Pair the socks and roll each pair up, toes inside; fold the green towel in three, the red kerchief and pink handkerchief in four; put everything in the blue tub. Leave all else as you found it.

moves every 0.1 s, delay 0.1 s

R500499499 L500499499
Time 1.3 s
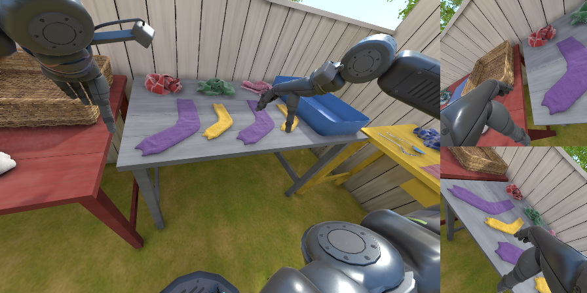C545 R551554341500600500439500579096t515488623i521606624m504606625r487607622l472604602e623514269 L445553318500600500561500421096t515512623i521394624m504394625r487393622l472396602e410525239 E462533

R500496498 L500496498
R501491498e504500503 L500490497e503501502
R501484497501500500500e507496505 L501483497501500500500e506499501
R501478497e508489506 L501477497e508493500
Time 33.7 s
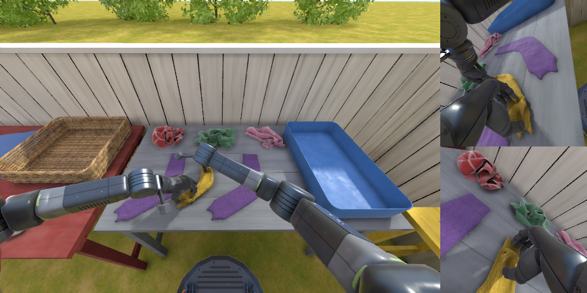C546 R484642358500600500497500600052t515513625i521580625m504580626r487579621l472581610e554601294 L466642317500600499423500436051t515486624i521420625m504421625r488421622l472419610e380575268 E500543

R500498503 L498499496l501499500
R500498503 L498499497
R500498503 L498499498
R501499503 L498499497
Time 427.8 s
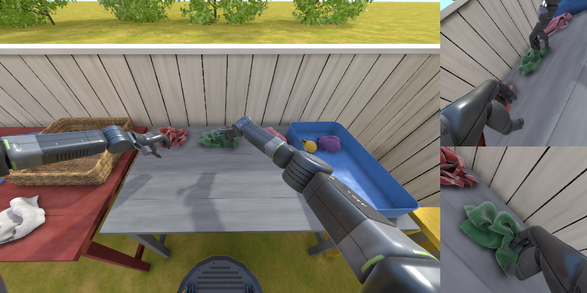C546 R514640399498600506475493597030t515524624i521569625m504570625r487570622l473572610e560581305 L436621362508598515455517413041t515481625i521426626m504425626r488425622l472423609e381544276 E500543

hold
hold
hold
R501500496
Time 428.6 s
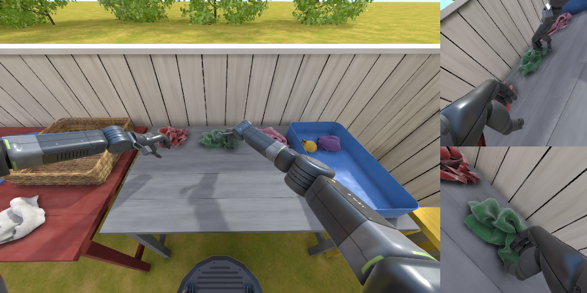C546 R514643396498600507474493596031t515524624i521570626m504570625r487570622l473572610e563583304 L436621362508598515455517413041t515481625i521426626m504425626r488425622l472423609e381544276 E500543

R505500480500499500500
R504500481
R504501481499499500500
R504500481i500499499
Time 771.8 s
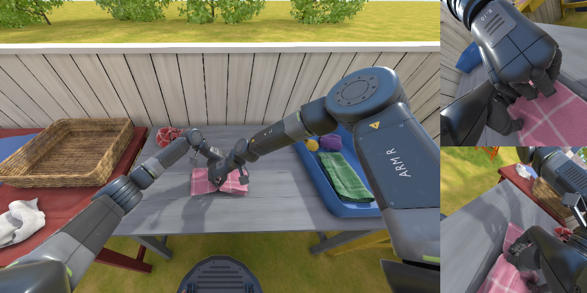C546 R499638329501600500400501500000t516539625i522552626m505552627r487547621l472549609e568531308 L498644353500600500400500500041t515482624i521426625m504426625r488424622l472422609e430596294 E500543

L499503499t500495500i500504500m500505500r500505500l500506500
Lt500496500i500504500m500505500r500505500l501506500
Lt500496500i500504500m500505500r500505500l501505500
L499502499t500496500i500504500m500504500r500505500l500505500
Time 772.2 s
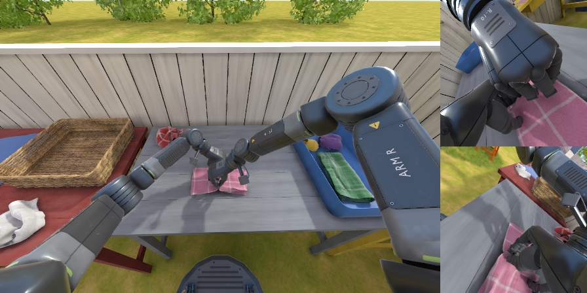C546 R499638329501600500400501500000t516539625i522552626m505552627r487547621l472549609e568531308 L499644353500600500400500500031t515477624i521430625m504431625r488431622l472431609e429596294 E500543

Lt500495500i500504500m500504500r500505500l500505500
Lt500495500i500504500m500504500r500505500l500504500
Lt500494500i500504500m500504500r500505500l500505500
Lt500494499i500504500m500504500r500505500l500504500
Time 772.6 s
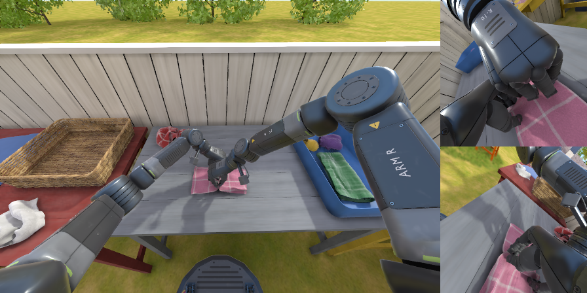C546 R499638329501600500400501500000t516539625i522552626m505552627r487547621l472549609e568531308 L499644353500600500400500500023t515473625i521435625m504436625r488437622l473436609e430596294 E500543

Lt500494499i500505500m500504500r500505500l500504500
Lt501494500i500505500m500504500r500505500l500505500
Li500505500m500504500r500505500
Lt500496500i500505500m500504500r500505500l500505500
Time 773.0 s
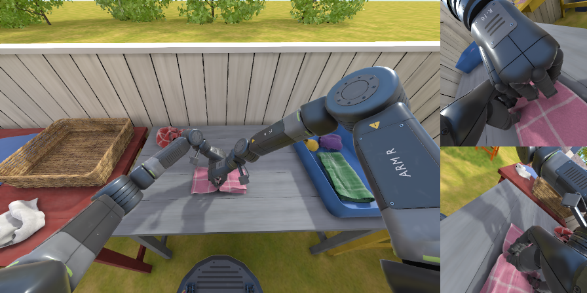C546 R499638329501600500400501500000t516539625i522552626m505552627r487547621l472549609e567531308 L499644353500600500400500500012t515467624i521439625m504441625r488443622l472442609e430596294 E500543

L498502499t500495500i500505500m500504500r500505500l500505500
Lt500495500i500506500m500505500r500505500l500505500
Lt500495500i500506500m500505500r500505500l500505500
Lt500494499i500507499m500505500r500504500
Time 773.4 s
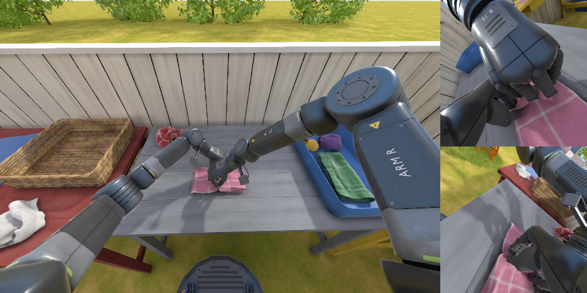C546 R499638329501600500400501500000t516539625i522552626m505552627r487547621l472549609e567531308 L499644353500600500400500500004t515463625i521444626m504445625r488450622l472448609e430596294 E500543

Lt500492500i500508499m500505500l501503500
Lt500493499i500508498m500506499
Lt501489497m500503499
L498503499t502475489i498514494m501508496
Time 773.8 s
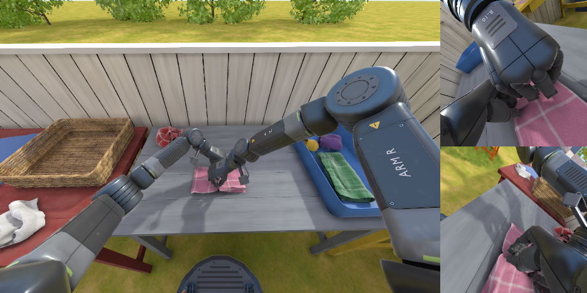C546 R499638329501600500400501500000t516539625i522552626m505552627r487547621l472549609e568531308 L499644353500600500400500501000t515463626i522447626m504448626r488453622l473451609e430596294 E500543

Lt504462482i497521491m501511494
Lt505459479i497523490m501512494
R500498499 L498501499
R500496499 L498498499
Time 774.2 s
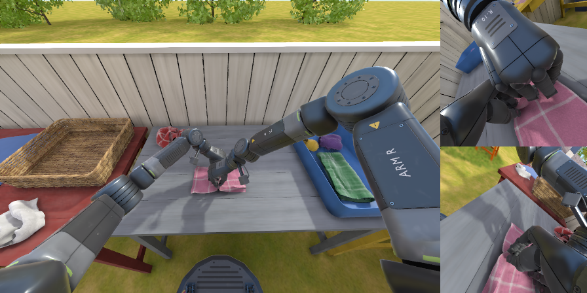C546 R499638329501600500400501500000t516539625i522552626m505552627r487547621l472549609e568531308 L499644353500600500400500501000t515462626i522449626m504448626r488453622l473451609e430596294 E500543

R500494499 L498494499
R500493499 L499489499
R500492499 L500486499
R500491499501500501500 L499485498
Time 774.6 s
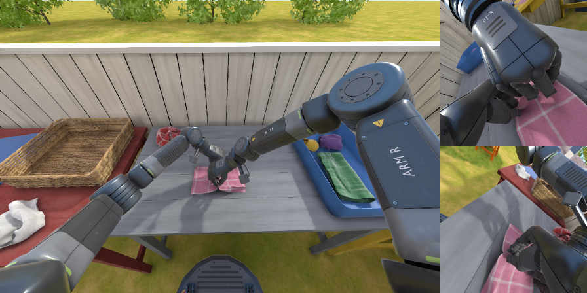C546 R499635329501600500400501500000t516539625i522552626m505552627r487547621l472549609e568529308 L498641353499600500400499500000t515462626i522448626m505448626r488453622l473451609e429596294 E500543

R500491499 L499485499
R500491499e505496498 L500486499
R500492499e504499499 L500486499
R501492499e504499499 L499486499
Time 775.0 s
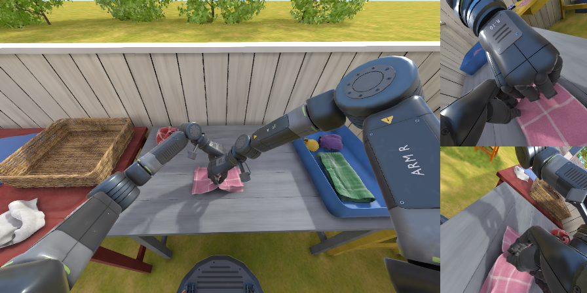C546 R499632329500600501400500500000t516539625i522552626m505552627r487547621l472549609e569527307 L498635352499600500400499501000t515462626i522448626m505448626r488453622l473451609e428594295 E500543

R500492499e503498499 L499487500
R500494499 L500490499
R500496499 L500493499
hold
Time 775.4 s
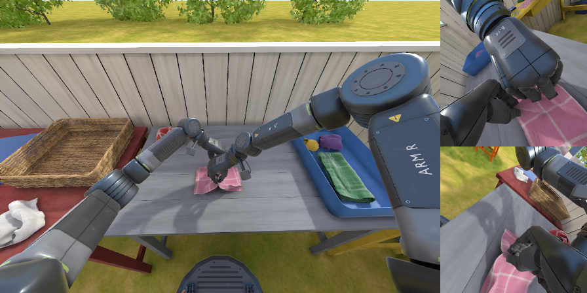C546 R499630329500600501400500500000t516539625i522552626m505552627r487547621l472549609e570526306 L498631352499600500400499501000t515462626i522448626m505448626r488453622l473451609e427592296 E500543

hold
hold
R500495499 L501495499
R500491499 L501490499
R500486500e505494497 L501484500
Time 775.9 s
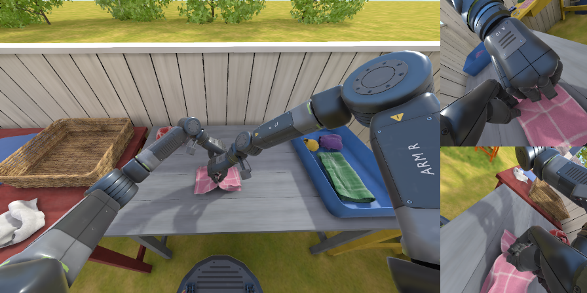C546 R499628329500600501400500500000t516539625i522552626m505552627r487547621l472549609e571525306 L498630352499600500400499501000t515462626i522448626m505448626r488453622l473451609e427592296 E500543

R500483500e506492496 L501481501
R501480501 L502479502
R500480502 L502479502
R500480502499500500500 L501479502
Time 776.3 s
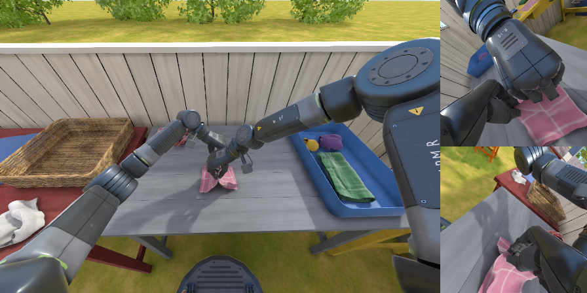C546 R499621329500600501400500500000t516539625i522552626m505552627r487547621l472549609e572521304 L498622353499600500400499501000t515462626i522448626m505448626r488453622l473451609e427589298 E500543

R500480503 L501479503
R500480504 L501479504
R500481504 L501480504
R500481504 L500480504
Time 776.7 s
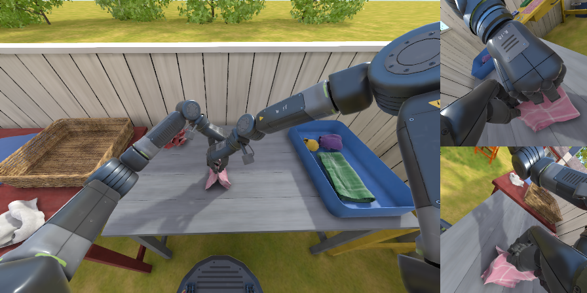C546 R499614331501600500400501500000t516539625i522552626m505552627r487547621l472549609e573516302 L499614355499600500400499501000t515462626i522448626m505448626r488453622l473451609e428585300 E500543

R501481504 L500480505500499500500
R501481505500499500500 L501480505500498500500
R501480505500497500500 L501480505500497500500
R501481506500495500500e504500499 L500480506500495500500
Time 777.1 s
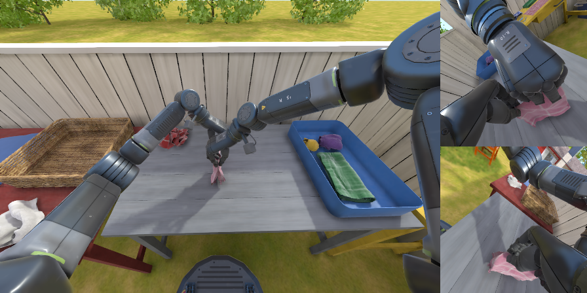C546 R499606333501600500400501499000t516539625i522552626m505552627r487547621l472549609e573512300 L499606357499600500400499499000t515462626i522448626m505448626r488453622l473451609e430580302 E500543

R501481507500494500500e507505501 L499481507500494501500
R503482508500493500500e508509503 L500481508500493501500
R503482510500493500500e507509503 L500482509500493500500
R504483510500493500500e504508503 L500482510501493500500
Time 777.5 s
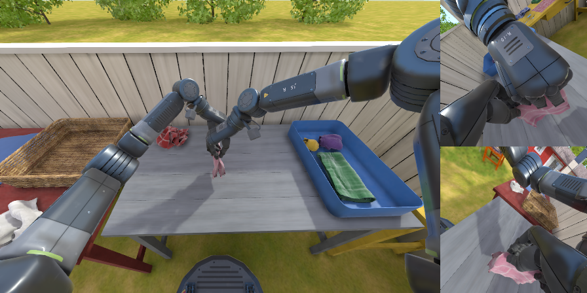C546 R500598337501600500401501490000t516539625i522552626m505552627r487547621l472549609e576513300 L499598361498600499401498490000t515462626i522448626m505448626r488453622l473451609e431575304 E500543

R504484510500493500500e500506503 L500483509501493500500
R504483511500494500500e498504503 L500483510500493500500
R505484512500494500500 L500484510500494500500
R505485512500494500500 L500484511500494500500
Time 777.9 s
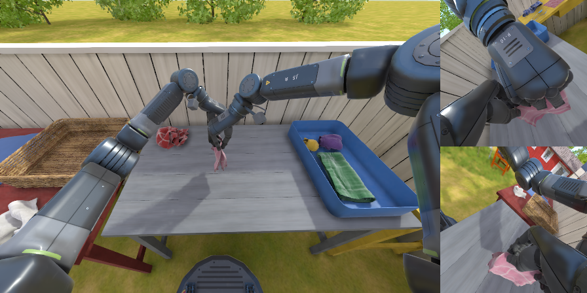C546 R501592342500600500402500481000t516539625i522552626m505552627r487547621l472549609e577515301 L499592366499600499402499480000t515462626i522448626m505448626r488453622l473451609e432571306 E500543

R505486512500494499500 L499486511501494500500
R505486513500494500500 L499485512501494500500
R505486513500494500500 L500486511500494500500
R506487513500494500500 L500486512500494500500
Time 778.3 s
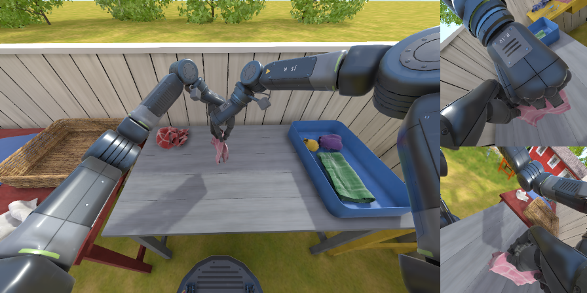C546 R504586348501600500404500472000t516539625i522552626m505552627r487547621l472549609e575517302 L498586371499600500404499471000t515462626i522448626m505448626r488453622l473451609e434566307 E500543

R506487513500494500500 L500487512500494500500
R506487514500494500500e489512507 L499487512501494500500
R506488514501494500500e490516509 L499488512501494500500
R506489514501494500500e489516508 L499488513500494500500
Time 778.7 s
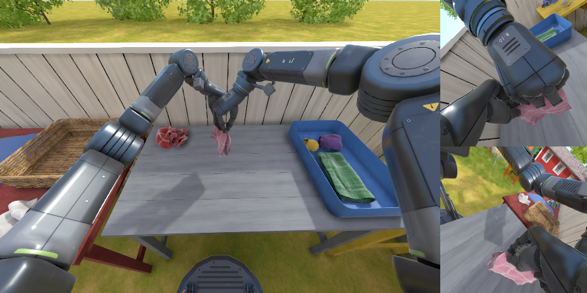C546 R506581354501600500407500464000t516539625i522553626m505552627r487547621l472549609e571520304 L498581376499600500407499463000t515462626i522449626m505448626r488453622l473451609e438560309 E500543

R506489514500495500500e485517509 L500489512500495500500
R505491512500496499500e484514506 L500491510501496500500
R504494508500497499500 L499494507501497500500
L499495503500498500500
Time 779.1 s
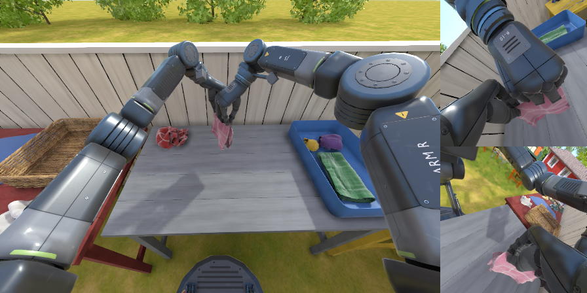C546 R508577360501600500410501457000t516539625i522553626m505552627r487547621l472549609e566526307 L498577382499600500410499457000t515462626i522449626m505448626r488453622l473451609e442555309 E500543

R500498499
hold
hold
hold
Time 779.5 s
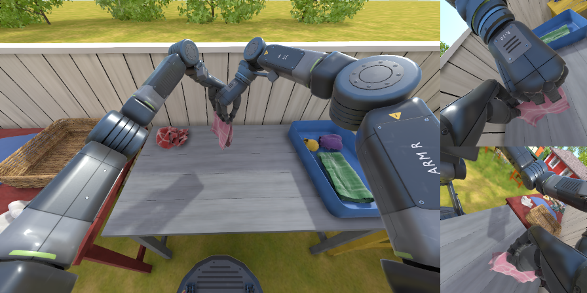C546 R509577361501600500410501456000t516539625i522553626m505552627r487547621l472549609e564527307 L498577382499600499410499456000t515462626i522449626m505448626r488453622l473451609e443554309 E500543

hold
hold
R500499498
hold
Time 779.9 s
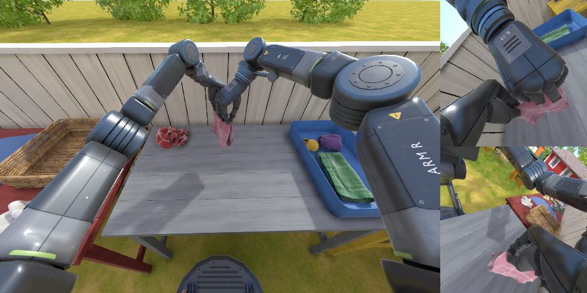C546 R509577361501600500410501456000t516539625i522553626m505552627r487547621l472549609e564527307 L498577382499600499410499456000t515462626i522449626m505448626r488453622l473451609e443554309 E500543

hold
hold
hold
hold
